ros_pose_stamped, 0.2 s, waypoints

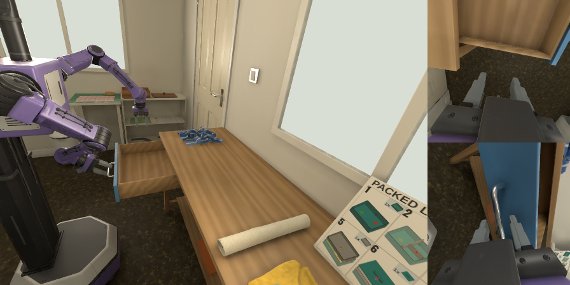R 258 56 697, 82 0 -57, 57 0 82, 43. L 478 316 862, 0 0 -100, -100 1 0, 50. Base. Camera 391 -1013 1357, 40 81 -43, 91 -40 9
right_pose: {position: {x: 0.2577, y: 0.0564, z: 0.6970}, orientation: {x: 0.628, y: 0.625, z: 0.326, w: 0.328}}
right_gripper: {position: 0.0428}
left_pose: {position: {x: 0.4776, y: 0.3156, z: 0.8615}, orientation: {x: -0.705, y: 0.709, z: 0.001, w: 0.001}}
left_gripper: {position: 0.0503}
base: {forward: 0.0000, left: 0.0000, turn_left: 0.000}

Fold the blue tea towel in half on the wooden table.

right_pose: {position: {x: 0.2449, y: 0.0562, z: 0.7260}, orientation: {x: 0.636, y: 0.631, z: 0.314, w: 0.314}}
left_pose: {position: {x: 0.4775, y: 0.3157, z: 0.8614}, orientation: {x: -0.705, y: 0.709, z: 0.001, w: 0.001}}
